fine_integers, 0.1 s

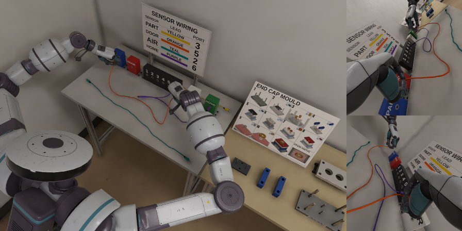R 837 -35 120, 35 16 -92, 42 85 31, 0, tips 24 47 133, 27 68 136, 9 55 83. L 826 406 119, 35 -8 -93, -46 85 -25, 0, tips 24 -47 133, 28 -68 135, 9 -55 80. Base. Camera 52 -507 1183, 51 31 -80, 58 -82 5
83723,-3468,12046,6952,27284,3550,0,2353,4743,13338,2733,6775,13603,883,5454,8283,82602,40570,11870,-7321,27044,-2450,0,2389,-4745,13275,2759,-6776,13547,878,-5537,8012,0,0,0

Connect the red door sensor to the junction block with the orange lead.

83896,354,11213,4947,28394,3617,0,2474,5080,13207,2804,6364,13383,883,5421,8384,82874,38593,10940,-5649,28158,-2906,0,2397,-5042,13167,2768,-6470,13343,876,-5535,8220,1,0,2
